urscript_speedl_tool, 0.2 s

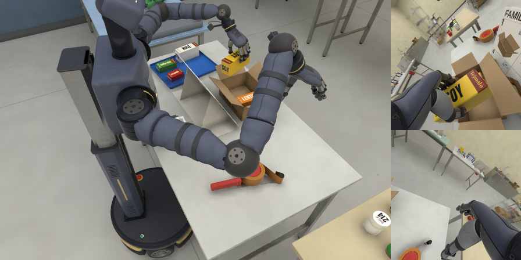R 318 579 660, 0 100 0, 98 0 18, 96, tips 15 -12 123, 21 106 124, 4 106 125, -13 107 122, -28 104 102. L 187 770 1172, 7 100 -1, -64 5 76, 52, tips 16 -13 124, 21 -80 125, 4 -80 125, -13 -79 121, -27 -84 109. Base. Camera 1024, -2 75 67, 100 3 0

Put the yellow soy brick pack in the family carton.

speedl(in_tool([0.000, 0.000, 0.000, 0.00, 0.00, 0.00]), a=5) # right
rq_move(0) # right
set_thumb([0.000, 0.000, 0.000]) # right
set_index([0.000, 0.000, 0.000]) # right
set_middle([0.000, 0.000, 0.000]) # right
set_ring([0.000, 0.000, 0.000]) # right
set_little([0.000, 0.000, 0.000]) # right
speedl(in_tool([-0.027, -0.179, 0.112, -0.13, 0.19, 0.79]), a=5) # left
rq_move(157) # left
set_thumb([0.000, 0.000, 0.000]) # left
set_index([0.000, 0.000, 0.000]) # left
set_middle([0.000, 0.000, 0.000]) # left
set_ring([0.000, 0.000, 0.000]) # left
set_little([0.000, 0.000, 0.000]) # left
set_base([0.000, 0.000, 0.00])
